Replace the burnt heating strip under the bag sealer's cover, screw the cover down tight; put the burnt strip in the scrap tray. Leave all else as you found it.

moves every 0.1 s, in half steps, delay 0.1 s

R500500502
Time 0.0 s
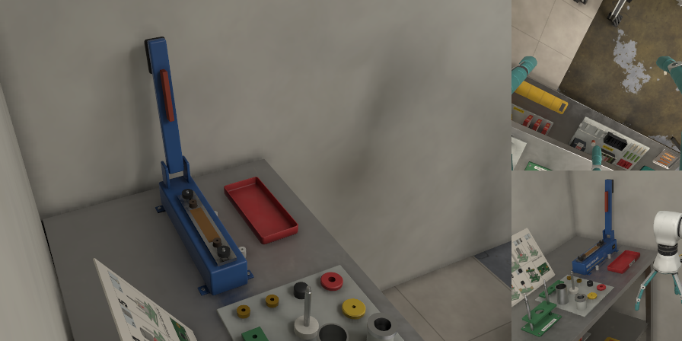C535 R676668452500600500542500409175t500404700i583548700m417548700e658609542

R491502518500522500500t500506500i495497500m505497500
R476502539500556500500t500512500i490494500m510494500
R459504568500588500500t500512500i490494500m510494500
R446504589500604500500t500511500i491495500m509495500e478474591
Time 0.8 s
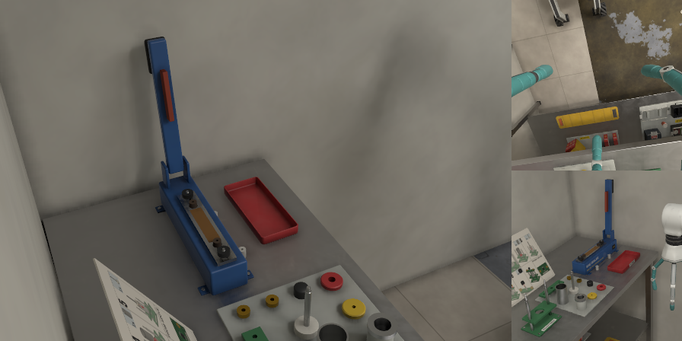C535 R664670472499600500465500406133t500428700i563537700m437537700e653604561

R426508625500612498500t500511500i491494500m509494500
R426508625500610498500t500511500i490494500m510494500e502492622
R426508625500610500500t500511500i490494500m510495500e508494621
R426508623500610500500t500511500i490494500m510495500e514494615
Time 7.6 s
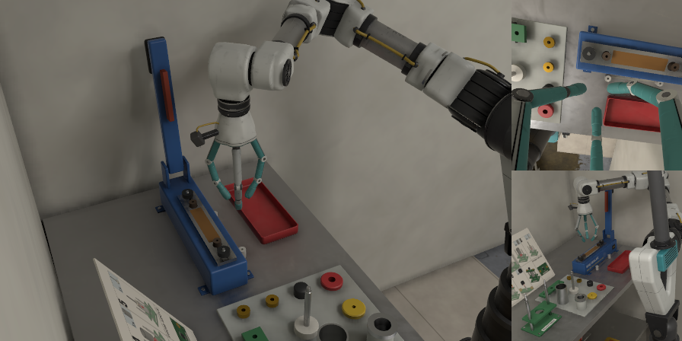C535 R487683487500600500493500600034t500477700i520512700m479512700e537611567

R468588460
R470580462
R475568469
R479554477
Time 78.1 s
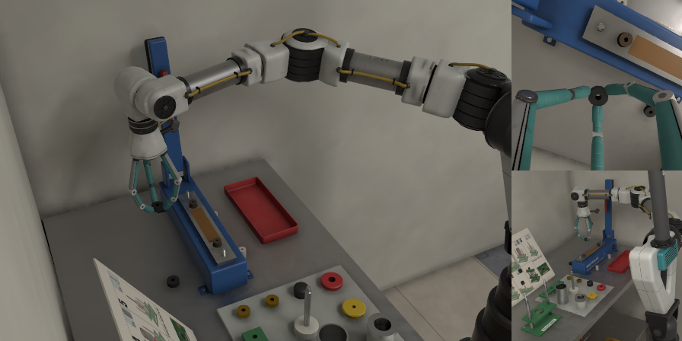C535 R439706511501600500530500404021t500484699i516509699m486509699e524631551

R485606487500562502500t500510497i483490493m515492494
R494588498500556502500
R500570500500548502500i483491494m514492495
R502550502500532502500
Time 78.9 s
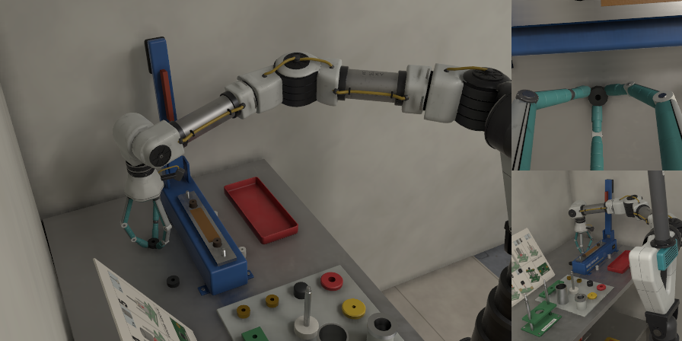C535 R436728508500600500485500401021t500484699i516509699m486508699e521642544

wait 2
Rt500508498i488493496m511494496
Rt500503499i496498499m504498499
Rt500499500i501500500m499500500
Rt500499500i501501500m499501500
Rt500498500i501501500m499501500
Rt500498500i502501500m498501500
Rt500494500i505502500m495503500
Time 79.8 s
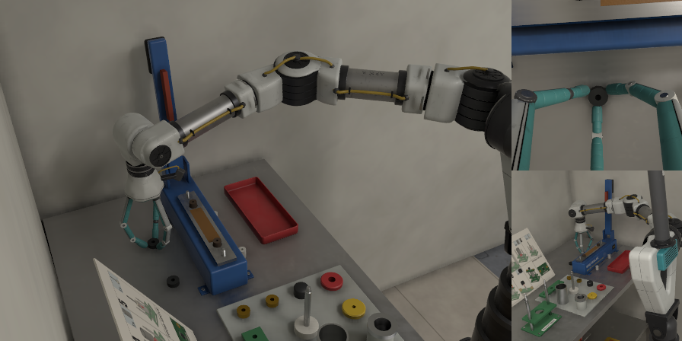C535 R436728508500600500486500401026t500482699i518511700m484510700e521641543

Rt500493500i505503500m494503500
Ri503502500
Rt500497500
hold
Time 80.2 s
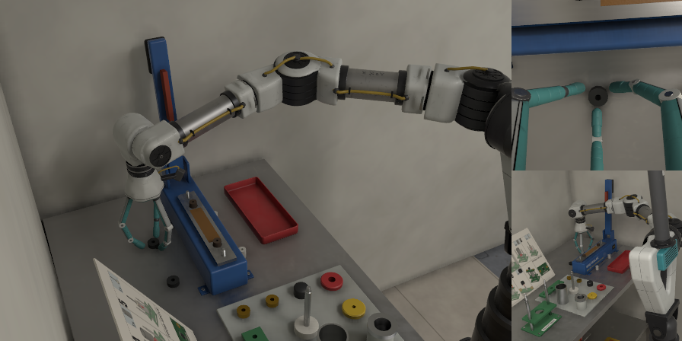C535 R436728508500600500486500401039t500474699i523513700m478513700e521641543

R502494502
R502486502
R502470502
R502462504
R500468502
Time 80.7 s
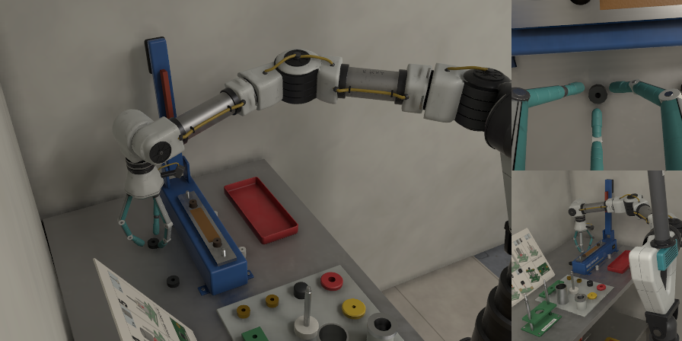C535 R436725508500600500486500401040t500474699i523513700m478513700e521641544

R500482502
hold
hold
hold
R502468502500526500500t500495500i505503500m495503500
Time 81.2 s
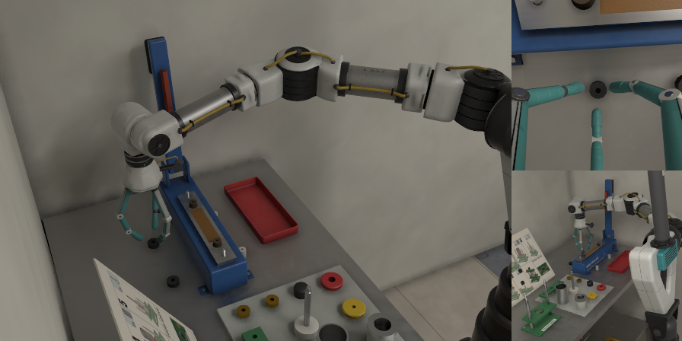C535 R436722508500600500486500401040t500474699i523513700m478513700e521639544

R506436502500550500500t500489500i510505500m490506500
R526408499500570500500t500485500i513508500m486508500e511448521
R554402495500576500500t500486500i513507500m487507500
R587424490500578500500t500491500
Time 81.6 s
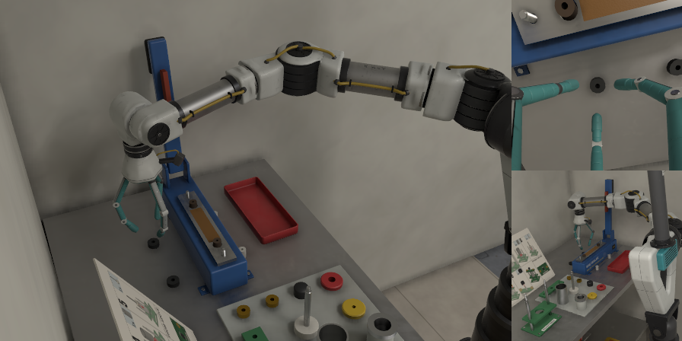C535 R437714508500600500465500406061t500463699i532518700m468518700e522635546

R611452487500578500500
R619480486500578498500
R613498487498576498500
R595506489498564498500
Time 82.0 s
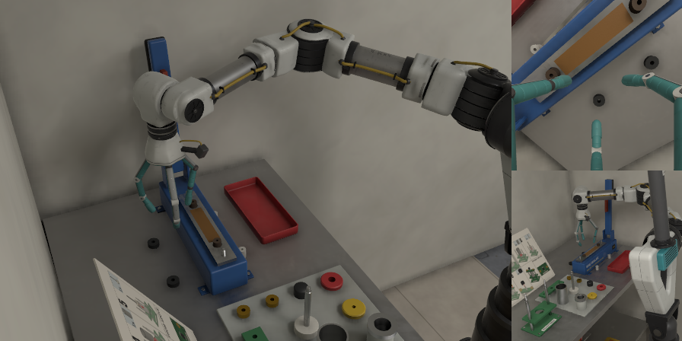C535 R452703505499600501428500431079t500454699i540523700m460523700e528629560

R574510492498548498500e518494533
R546506494500528498500e511494517
R524504499500514498500
hold
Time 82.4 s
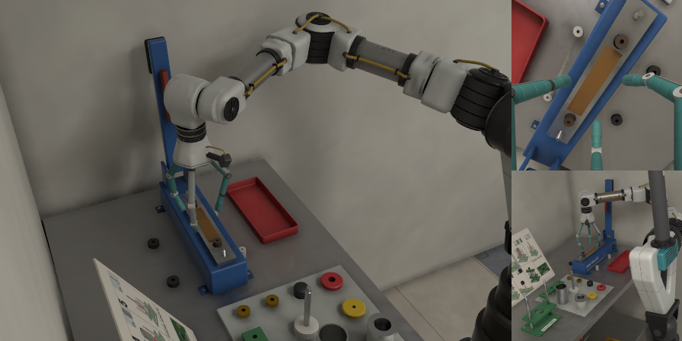C535 R466704503500600500410500456079t500454699i540523700m460523700e532628568

hold
hold
R500518502
R500534500
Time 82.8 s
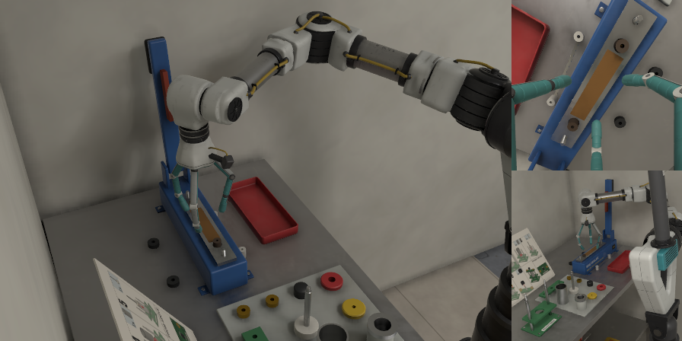C535 R467704503500600500409501458079t500454699i540523700m460523700e533628568

R500544500498500500500
R500542502
R500528502
hold
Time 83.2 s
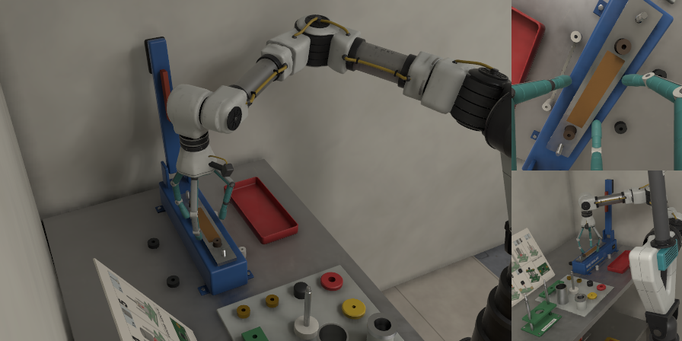C535 R467710503501600500409501458079t500454699i540523700m460523700e532631568

R500508502
hold
Rm500501500
hold
Rt500505500i495498500m505498500
hold
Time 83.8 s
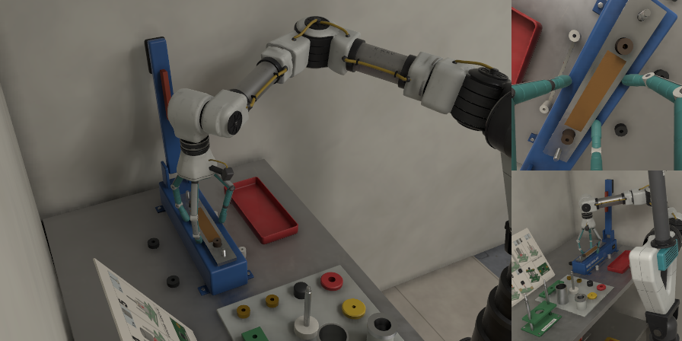C535 R466711503500600500409500458079t500454699i540523700m460522699e532631568

Rt500505500
Rt500505500i496497500m504498500
Rt500505500i496497500m504498500
Rt500505500i496497500m504497500
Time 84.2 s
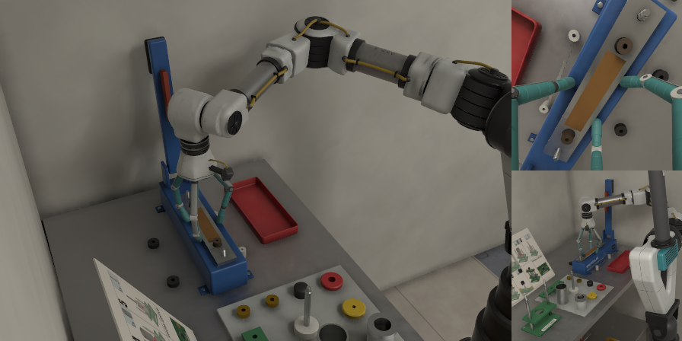C535 R466711502500600500409500458070t500460699i536521700m463521699e532631568

Rt500505500i495497500m504497500
Rt500505500i499500500m504497500
Rt500501500i498499500m502499500
Rt500505499i493495499m507496499
Rt500508498i488492497m511493498
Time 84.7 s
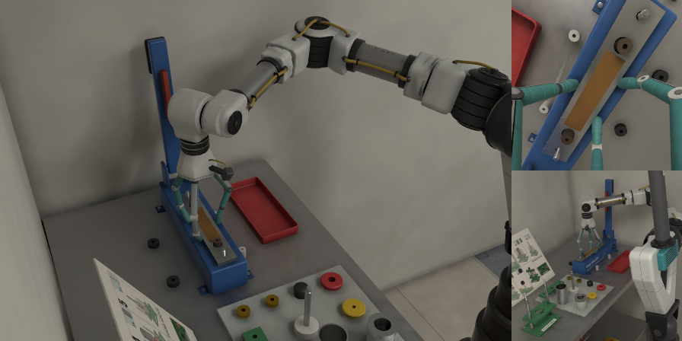C535 R466711502500600500409500458062t500465700i533520700m466520700e532631568

Ri490493498m510493498
Rt500511498i492492498m508492498
Ri495492499m505492499
Rt500510498i496491499
Rm505491499
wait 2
R500500502i497490499m504491499
R496498500
R496494500
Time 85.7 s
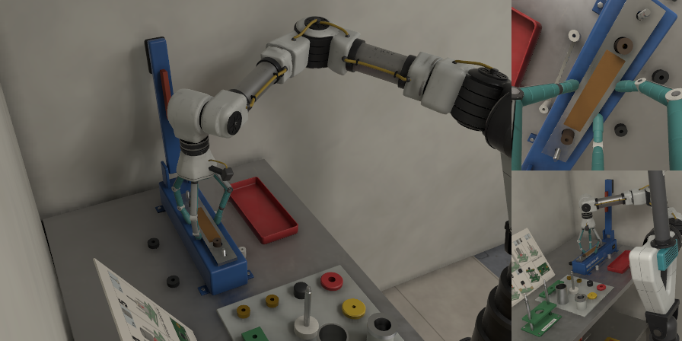C535 R466712503500600500409500458055t500466699i528519699m472519699e532631568

R498490500i498491499m502491499
R500484500
R502480502
R500478502
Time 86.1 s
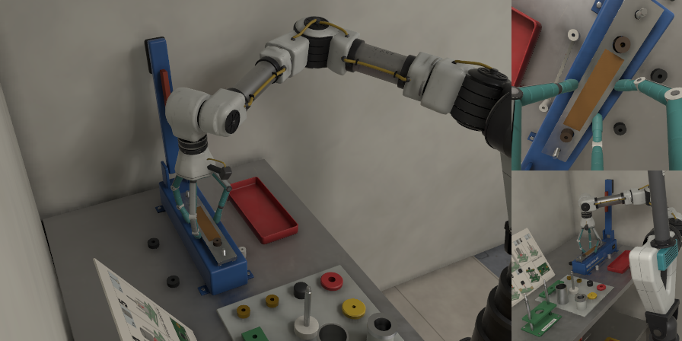C535 R466710502501600500409501458055t500465699i528517699m471517699e532631568

R500474502
R500472502
R502472502
R502476502
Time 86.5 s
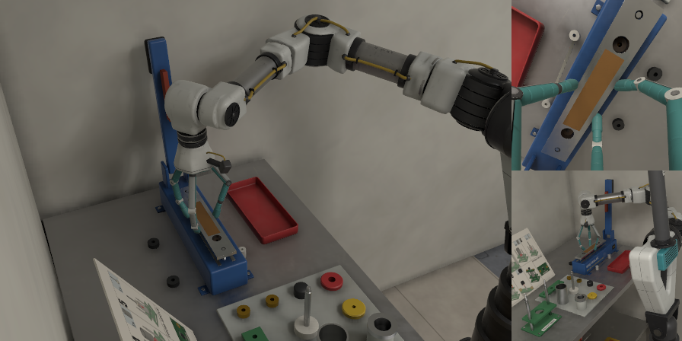C535 R466706502501600500409500458055t500465699i528517699m471517699e532630568

R502478502
Re496484490
hold
hold
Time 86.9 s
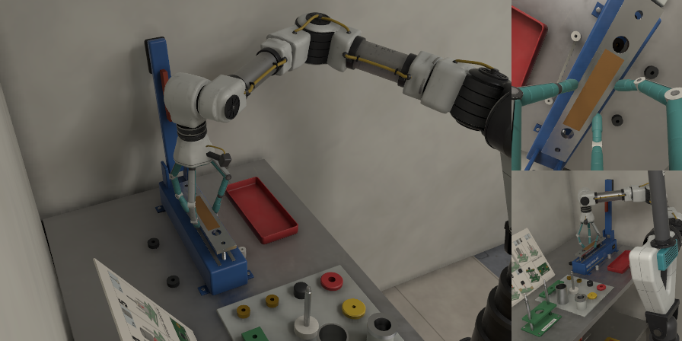C535 R466703502500600500409500458055t500465699i528517699m471517699e532628568

R502500504
hold
hold
R484498495
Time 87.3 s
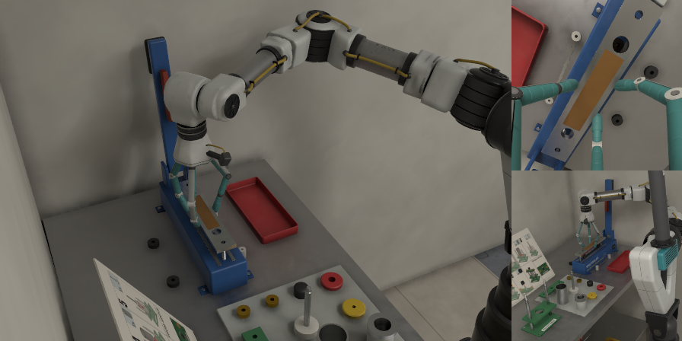C535 R466702502501600500409500458055t500465699i528517699m471517699e532627568

R465498484
R441498473
R426500464
R414506460
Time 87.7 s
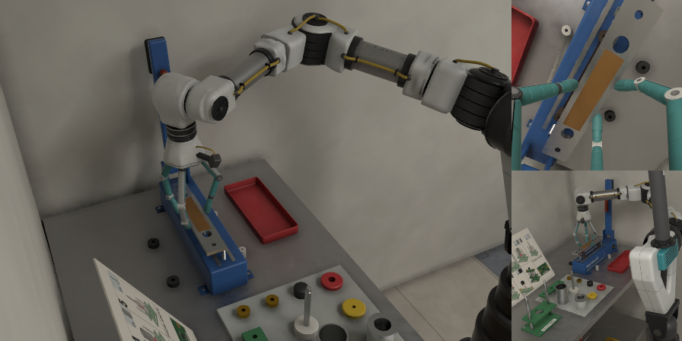C535 R459702499501600500409501458055t500465699i528517699m471517699e530627563

R410516458500498502500
R422544462
R441572471e472530415
R465592484
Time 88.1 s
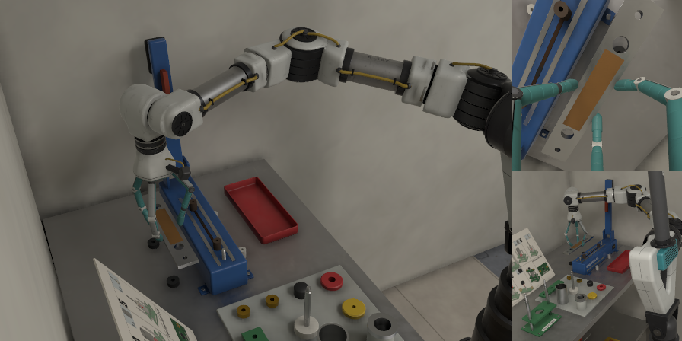C535 R445706492501600500410501457055t500465699i528517699m471517699e523629547

R482594495
R494582500
R500566502
R502548502
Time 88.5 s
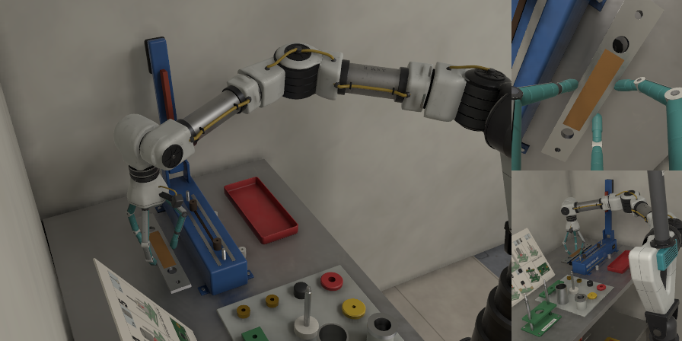C535 R442721491501600500410500457055t500465699i528517699m471517699e520635540

R502532502
R502518502
hold
hold
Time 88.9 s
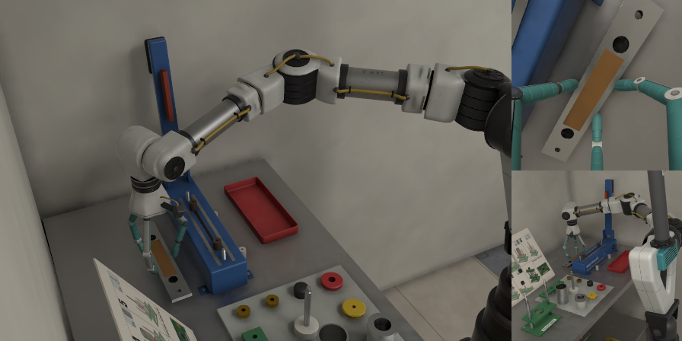C535 R442726491500600500410500457055t500465699i528517699m471517699e520639540

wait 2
Rt500508499i499494499m502494499
Rt500503500i500498500m501498500
Rt500499500i501500500m499500500
Rt500499500i501501500m499501500
Rt500498500i502501500m498501500
Rt500498500i503501500m497501500
Rt500495500i507503500m494502500
R502502504t500491500i510504500m491504500
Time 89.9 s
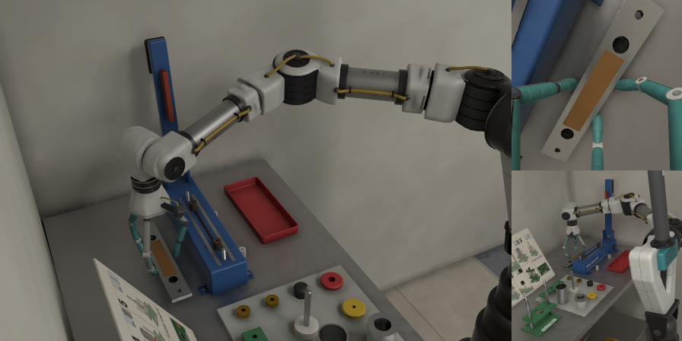C535 R442726491500600500410500457060t500462700i530519699m469519699e520639540

Rt500493500
Rm495502500
hold
hold
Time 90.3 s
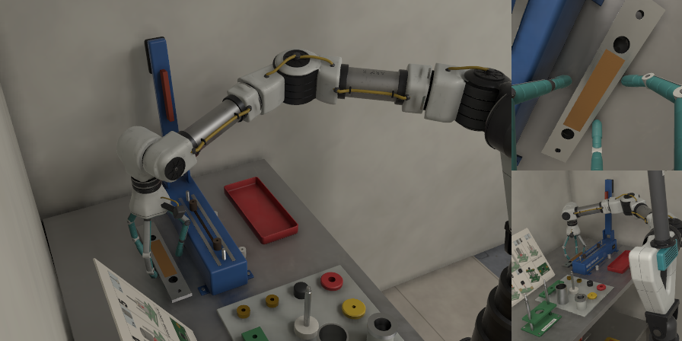C535 R442726491500600500410500457079t500454700i540523699m461523699e520639540

R502500502
R502492502
R502482502
R500470502
R500466502
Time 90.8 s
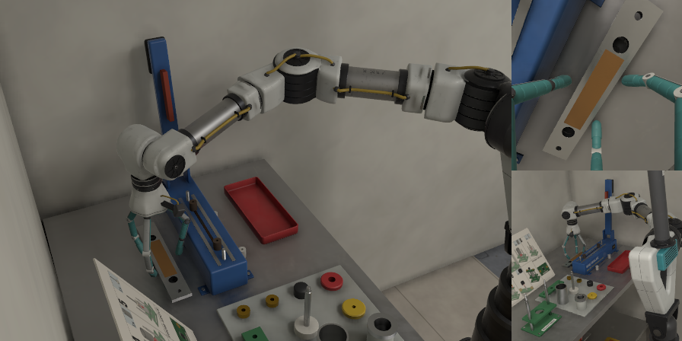C535 R442724491500600500410500457079t500454700i540523699m460523699e520638540

R500472502
hold
hold
hold
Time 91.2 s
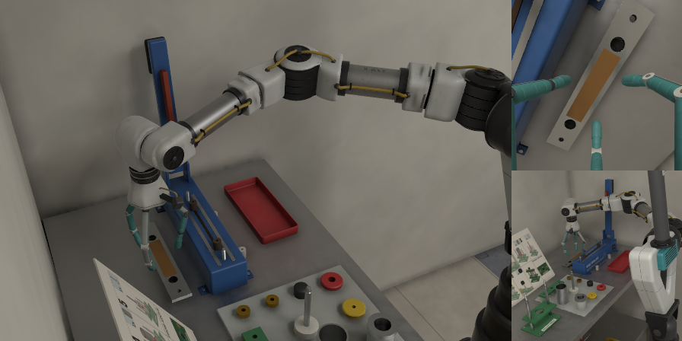C535 R442720491500600500410500457079t500454700i540523699m460523699e520637540

hold
R502474504500502500500t500506500i495497500m505497500e498484490
R504444504500504500500t500511500i490494500m510495500e500468492
R510412502500506500500t500512500i490494500m510494500
R524400501500508500500t500512500i490494500m510494500
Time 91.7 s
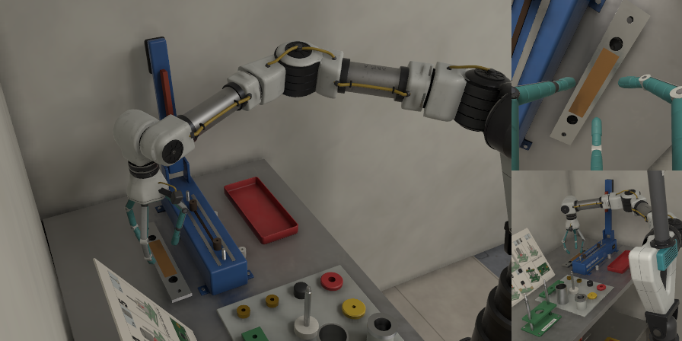C535 R442715491500600500409500458063t500462700i533519699m467519699e520634540

R554412497500508500500t500512500i490494500m510494500
R584434492500508500500t500501500i499500500m501500500
R609464489500508498500t500505499i494496499m506496499e527472567
R619486488500510498500t500503500i498499500m502499500e527480565
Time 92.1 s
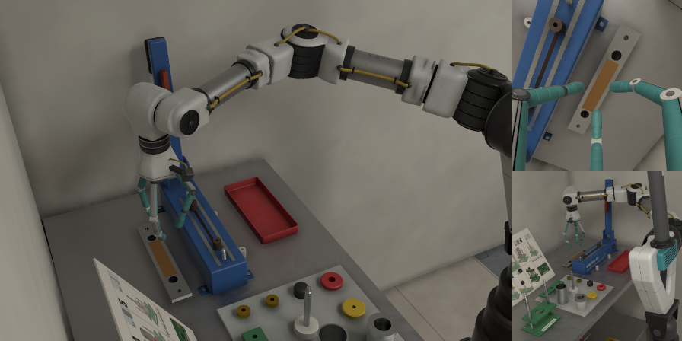C535 R451701489500600500407499462045t500472700i525514699m475515699e523627547

R615504490500510498500i496498500m504498500
R603510491500510498500t500500501i499500500m501500500
R582510494t500505499i493496499m507496499
R564508493498504498500t500501500i499499501m501499501
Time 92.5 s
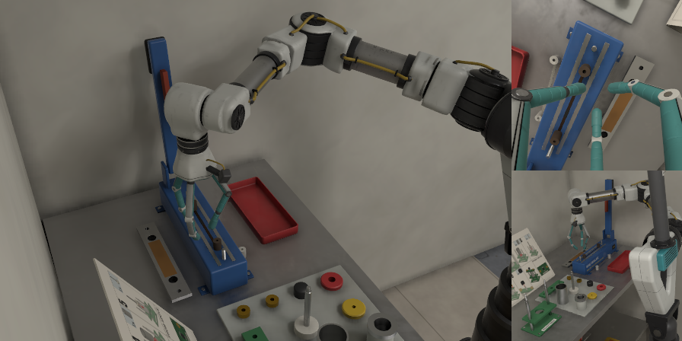C535 R469701487500600500405500467036t500476700i521512699m479512699e528625558

R540506496t500503499i498499500m502499500
Rt500498501i502501501m498501501
R508502502t500499500
hold
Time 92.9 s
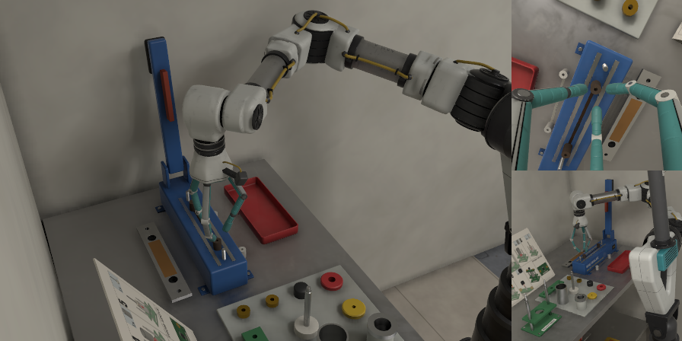C535 R475701486500600500405500469031t500478700i519511699m481511699e530626562

hold
hold
R502514502500502500500
R502526502
R502536502
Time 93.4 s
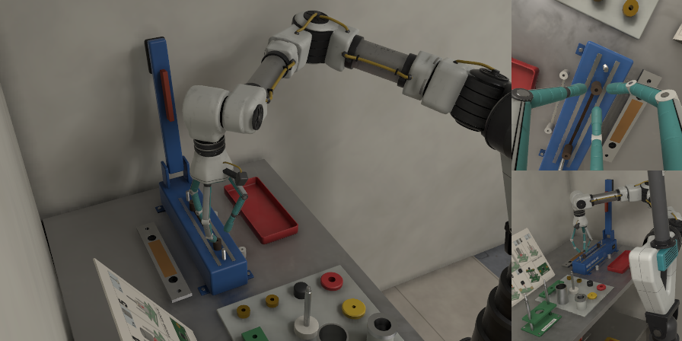C535 R476702486501600500405500469032t500478699i519511700m480511700e530626562

R500538504
R500536504
R502534502e494502490
R502524502e494502490
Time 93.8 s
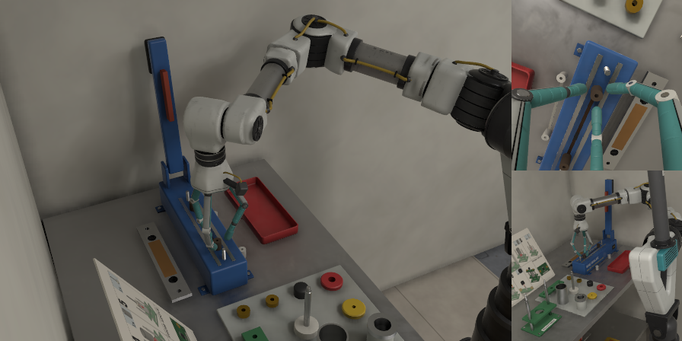C535 R476708486501600500405501469032t500478699i519511700m480511700e529628562

Re496498492
hold
hold
hold
Rt500502500i497498500m503498500
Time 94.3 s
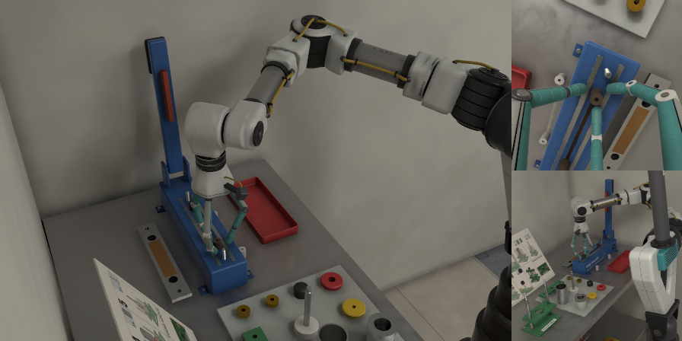C535 R476710486501600500405500469032t500478699i519511700m480511700e529628562

Rt500504500i495497500m505497500
Rt500504500
Rt500504500i495497500m505497500
Rt500504500i495497500m505497500
Rt500504500i495497500m505497500
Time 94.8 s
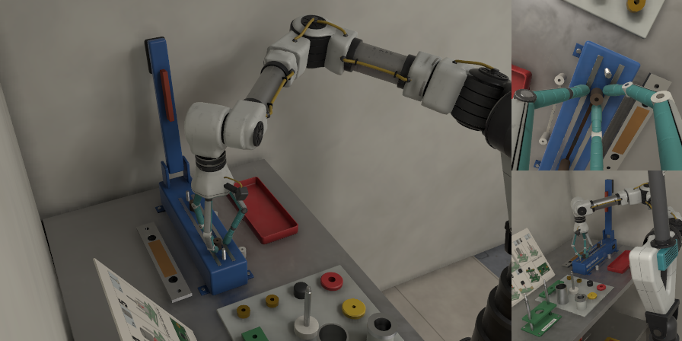C535 R476710486501600500405500469021t500482699i514508700m486508700e529628562

Rt500504501i495497500m505497500
Rt500501500i499500499m501500499
Rt500505498i491496496m508496496
Rt500510495i484492493m516491493
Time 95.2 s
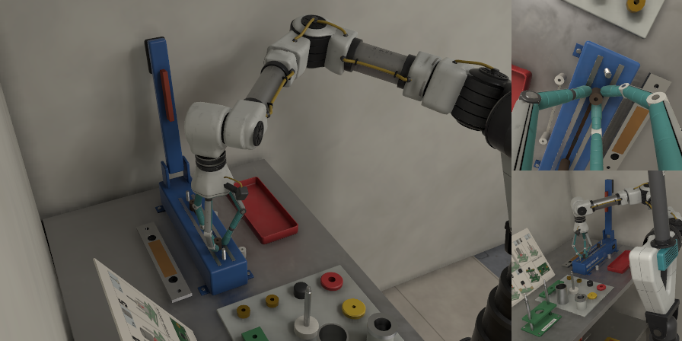C535 R476710486500600500405500469015t500485700i512506700m488507700e529628562

Rt500515494i479488491m521488491
R502500500504500502500t500513495
R502498500510500504500i480489492
R502496498514500507500i481490492
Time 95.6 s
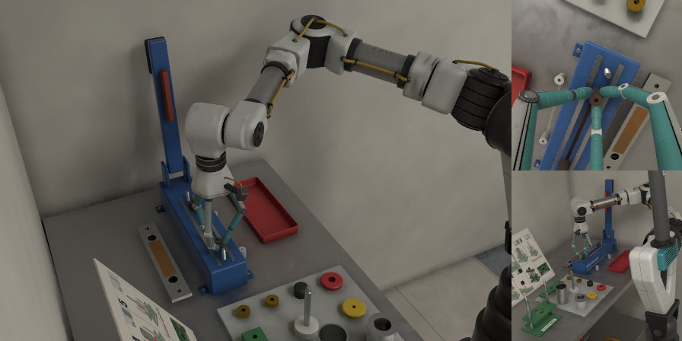C535 R476710486500600501405500470012t500487698i510505699m489506699e529628562

R502494500514500507500
R502492500
R502490502
R502488502
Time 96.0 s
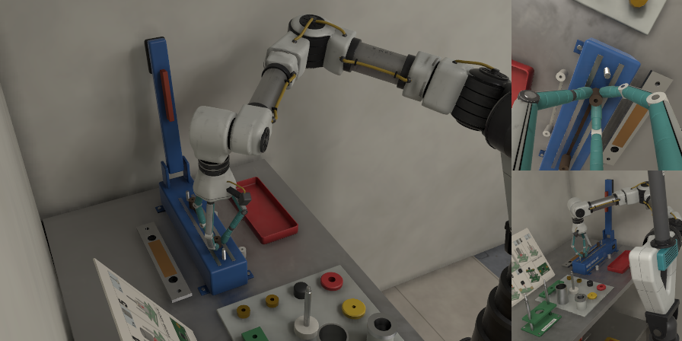C535 R476709486497600508405499469012t500487698i510505699m489506699e528627559

R502484504
R502480504
R502476504i480491492
R500468502
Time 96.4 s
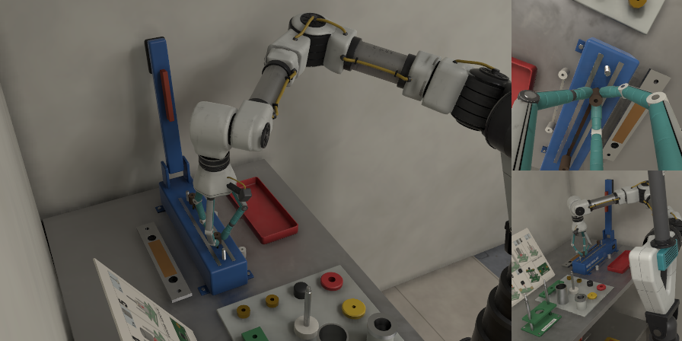C535 R476706486497600508405499469012t500487698i510505699m489506699e528626559

R500460502
R500456502
R502456502
R502468502
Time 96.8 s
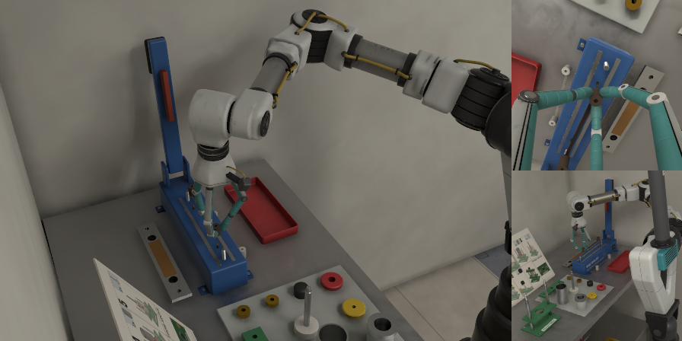C535 R476699486497600508405499469012t500487698i509505699m489506699e529624559

hold
hold
hold
hold
R511502519e506496508
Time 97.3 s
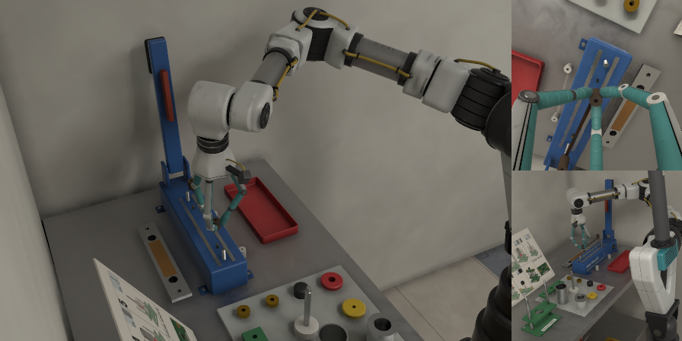C535 R476696486497600508405499469012t500487698i509505699m489506699e529623559

R524502533498498500500e515498529
R539502554496498498500e526504551
R551500569e537512570
R558500581496498498500e546516580
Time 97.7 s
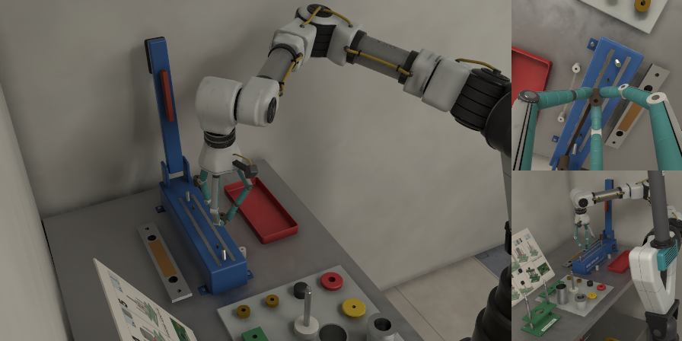C535 R480696491497600507405499469012t500487698i509505699m489506699e531623564

R564502589496498498500
R568502593496498498500
R568502593i480492492m522490491
R568506591496498498500
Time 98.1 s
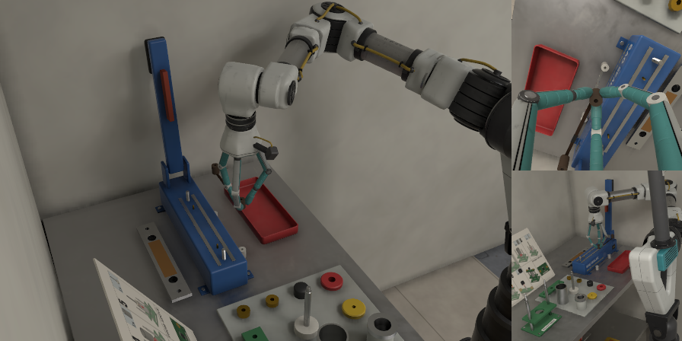C535 R490696505498600504405499468012t500487698i509505699m489506699e541627579

R566514589496498496500
R558538579
R547564566496498496500
R534584548
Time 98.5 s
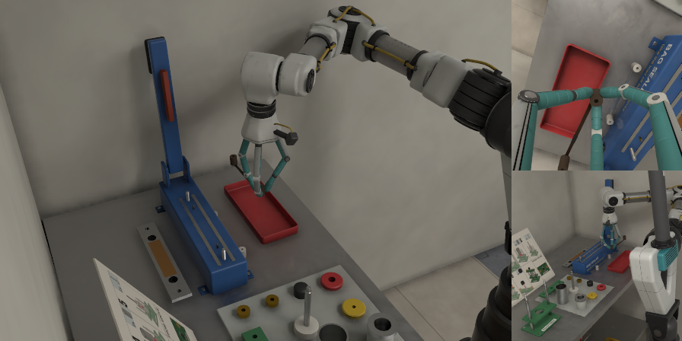C535 R501699519499600502406500467012t500488698i509506699m489507699e553634593

R521590531
R511582517t499511497m522489491
R506568508498500500500
R502544504
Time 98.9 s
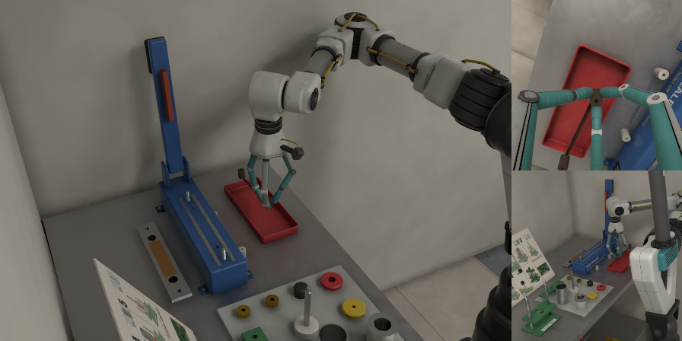C535 R504713524500600501406501466012t500488698i509506699m489507700e559640598

hold
R502510502
hold
hold
